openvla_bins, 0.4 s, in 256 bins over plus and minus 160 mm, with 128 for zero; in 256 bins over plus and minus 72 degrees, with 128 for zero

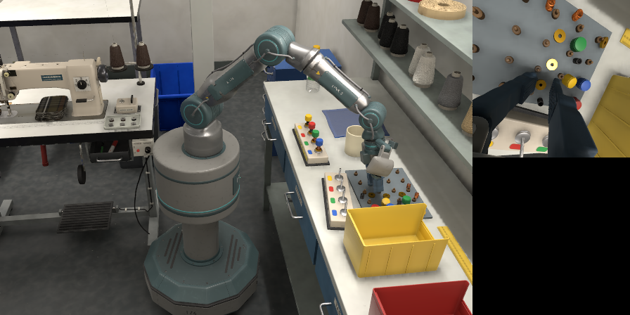R 462 99 1594, 17 91 38, 13 36 -92, 26. Camera 1025, 0 -83 -56

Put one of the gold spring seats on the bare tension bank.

128 134 131 128 128 128 75
